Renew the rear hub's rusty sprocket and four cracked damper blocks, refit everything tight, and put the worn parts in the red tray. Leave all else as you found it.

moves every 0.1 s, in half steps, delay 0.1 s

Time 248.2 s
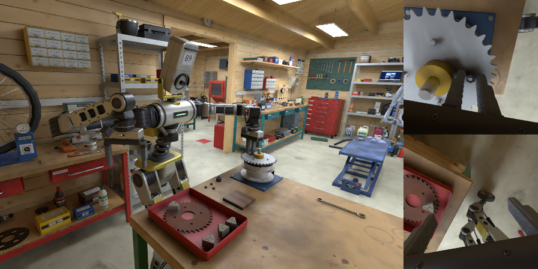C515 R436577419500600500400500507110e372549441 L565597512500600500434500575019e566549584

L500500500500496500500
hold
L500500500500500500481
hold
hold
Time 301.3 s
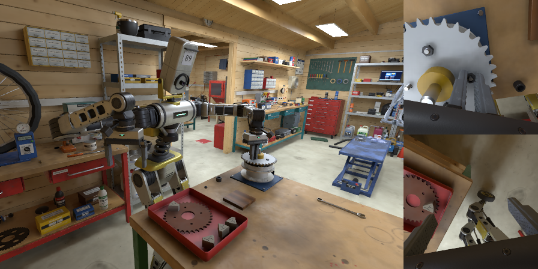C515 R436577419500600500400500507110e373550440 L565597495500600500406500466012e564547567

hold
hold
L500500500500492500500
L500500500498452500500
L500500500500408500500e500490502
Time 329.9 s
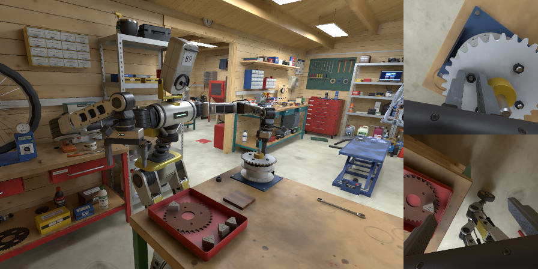C515 R436577419500600500400500507110e373550440 L583597512500600500467500406019e566545582

L500500498500382500500
L500500500500382500500
L500500500500382500500
L500500500500382500500
L500500500500384500500
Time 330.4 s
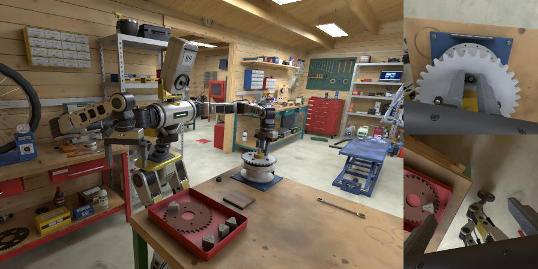C515 R436577419500600500400500507110e373550440 L583597512500600500569500427019e566545582

L500500500500384500500
L500500500500382500500
L500500500500382500500
L500500500500382500500
L500500500500382500500e499494504
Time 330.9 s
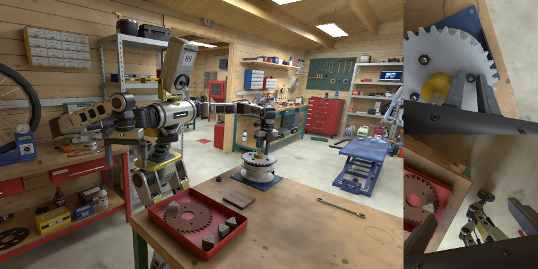C515 R436577419500600500400500507110e373550440 L583597512500600500596500527019e566545582

L500500500500382500500
L500500500500382500500
L500500500500384500500
L500500500500384500500
L500500500500382500500e500494502
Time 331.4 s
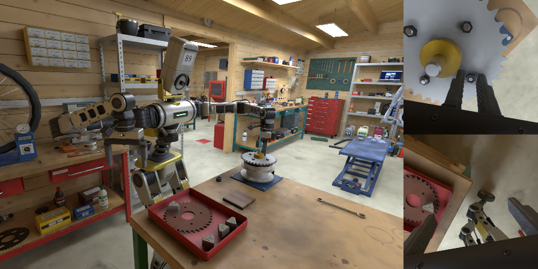C515 R436577419500600500400500507110e373550440 L583597512500600500521500598019e566544582

L500500500500382500500
L500500500500382500500
L500500500500382500500
L500500500500390500500
L500500500500432500500
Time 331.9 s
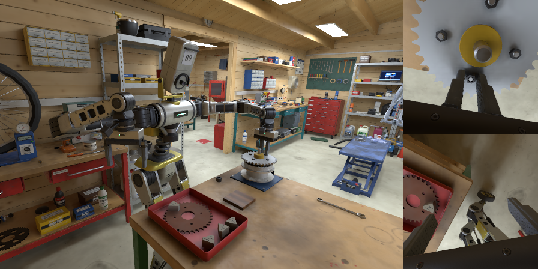C515 R436577419500600500400500507110e372550441 L583597512500600500423501563019e566544582

L500500500500476502500
hold
L500500500500500500500
hold
hold
L500500500500500500481
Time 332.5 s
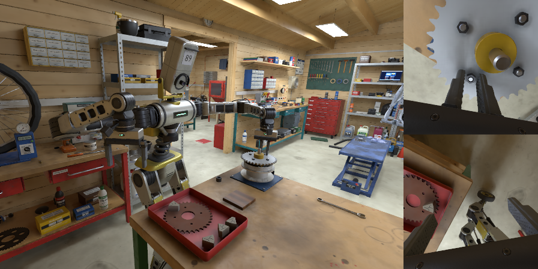C515 R436577419500600500400500507110e372550441 L583597512500600499407500537019e566544582

hold
hold
hold
L500500500500508500500
L500500500500548500500e498492500
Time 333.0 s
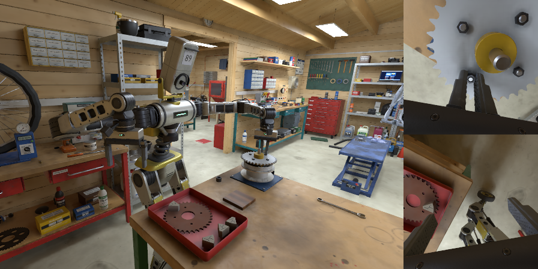C515 R436577419500600500400500507110e372550441 L583597512500600500407500537012e566544582

Re502504498 L500500500500592500500
L500500500500614500500
L500500500500618500500
L500500500500618498500
L500500500500616498500
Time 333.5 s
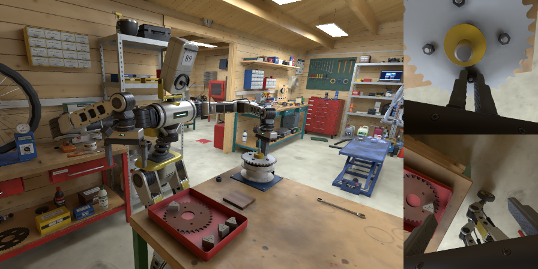C515 R436577419500600500400500507110e373550440 L583597512500600500471500596012e565543582

L500500500500616500500
L500500500500618500500
L500500500500618500500
L500500500500618500500
L500500500500618500500
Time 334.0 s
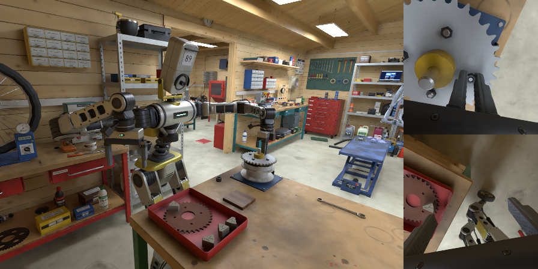C515 R436577419500600500400500507110e373550440 L583597512500600500571500570012e566544582

L500500500500618500500
L500500500500618500500
L500500500500618500500
L500500500500616500500
L500500500500616500500
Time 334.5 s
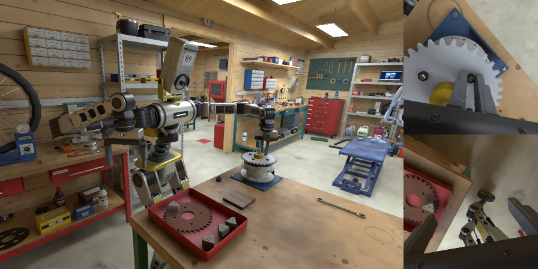C515 R436577419500600500400500507110e373550440 L583597512500600500595500469012e566545582

L500500500500618500500e499498504
L500500500500618500500
L500500500500618500500
L500500500500618500500
L500500500500618500500
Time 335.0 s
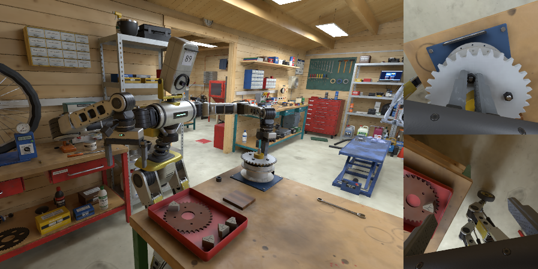C515 R436577419500600500400500507110e373550440 L583597512500600500517500401012e566546582

L500500500500616500500
L500500500500616500500
L500500500500610500500e500496502
L500500500500570500500
L500500500500526500510
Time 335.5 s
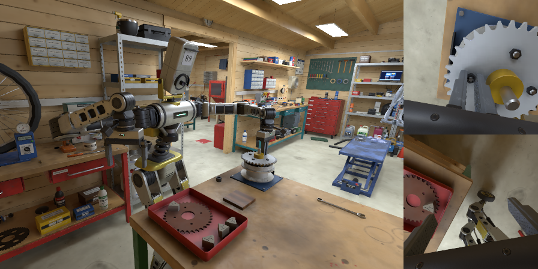C515 R436577419500600500400500507110e373550440 L583597512500600500424500434012e566546582

L500500500500504500507
hold
hold
L500500500500492500500
L500500500500452500500
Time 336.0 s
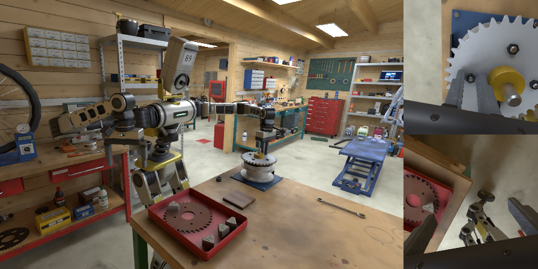C515 R436577419500600500400500507110e372550440 L583597512500600500422500438019e566546582

L500500500500408500500
L500500500500386500500
L500500500500382500500
L500500500500382500500
L500500500500384500500e500494500
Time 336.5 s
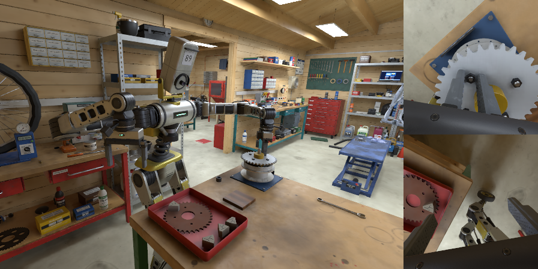C515 R436577419500600500400500507110e372550440 L583597512500600500488500401019e566546582

Re500504498 L500500500500384500500
L500500500500382500500e500496502
Re500504498 L500500500500382502500
L500500500500382500500e499494504
Re500504498 L500502500500382500500
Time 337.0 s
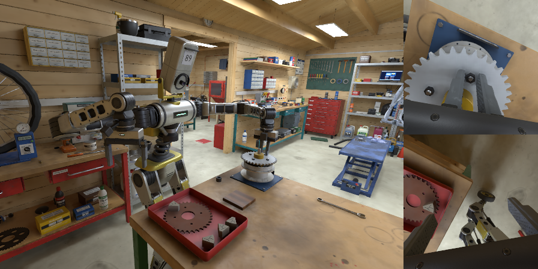C515 R436577419500600500400500507110e372549441 L583597512500600500588500453019e566546582

L500498500500382500500e499494504
L500502500500382500500
L500498500500382500500
L500500500500384500500
L500500500500384500500
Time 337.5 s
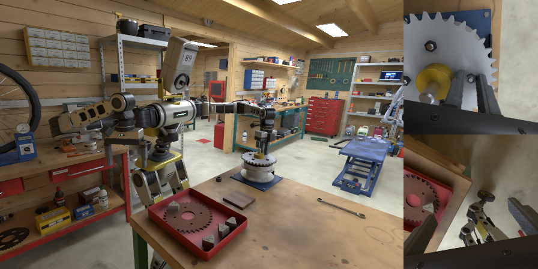C515 R436577419500600500400500507110e372549441 L583597512500600500582500557019e566545582

L500500500500382500500e500494502
Re502506498 L500500500500382500500
L500500500500382500500
L500502500500382500500e500496500
L500498500500382500500
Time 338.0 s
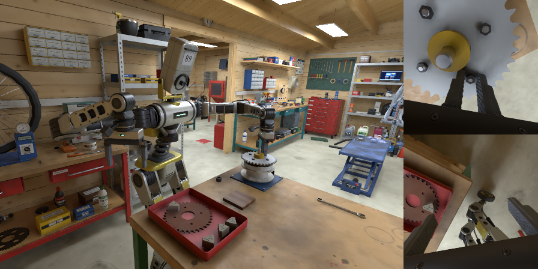C515 R436577419500600500400500507110e372550440 L583597512500600500488500599019e566545582

L500500500500382500500
L500502500500384502500
L500500500500392502500
L500500500500430500500
L500500500
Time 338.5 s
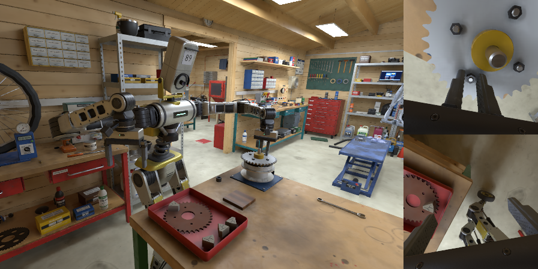C515 R436577419500600500400500507110e372549441 L583597512500600499409500541019e566544582

L500500500500496500500
hold
L500500500500500500481
hold
hold
hold
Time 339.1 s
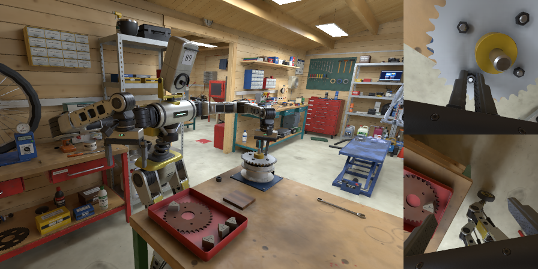C515 R436577419500600500400500507110e372549441 L583597512500600500407500537012e566544582

L500500500500508500500
L500500500500550500500e498492500
Re502506498 L500500500500592500500
L500500500500612500500
L500500500500618500500
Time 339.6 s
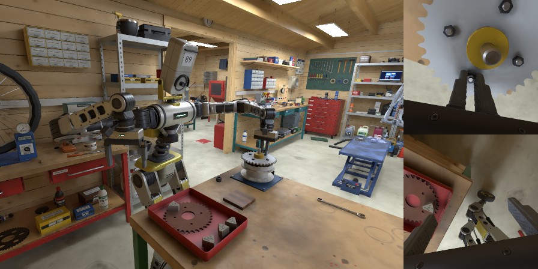C515 R436577419500600500400500507110e373551440 L583597512500600500425500566012e565543582

L500500500500618500500
L500500500500618500500
L500500500500618500500
L500500500500616500500
L500500500500616500500
